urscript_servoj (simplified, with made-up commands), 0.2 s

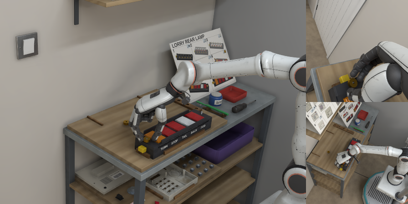R joints -14 4 108 18 45 -61, 583 222 95, 0 0 -100, 70 71 0, 28, tips 22 42 177, 34 91 178, 9 91 178, -14 57 94, -31 55 85. Torso joints 384. Camera -462 1258 969, 63 -63 -45, -68 -73 7
servoj([-0.2470, 0.0657, 1.8903, 0.3101, 0.7887, -1.0721])
rq_move(203)
set_thumb([0.022, 0.042, 0.177])
set_index([0.034, 0.091, 0.178])
set_middle([0.009, 0.091, 0.178])
set_ring([-0.014, 0.057, 0.094])
set_little([-0.031, 0.055, 0.085])
set_torso([0.384])

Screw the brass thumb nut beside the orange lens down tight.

servoj([-0.2466, 0.0711, 1.9013, 0.3305, 0.7754, -1.0860])
set_thumb([0.021, 0.042, 0.176])
set_middle([0.009, 0.092, 0.178])
set_ring([-0.014, 0.058, 0.093])
set_little([-0.030, 0.055, 0.085])
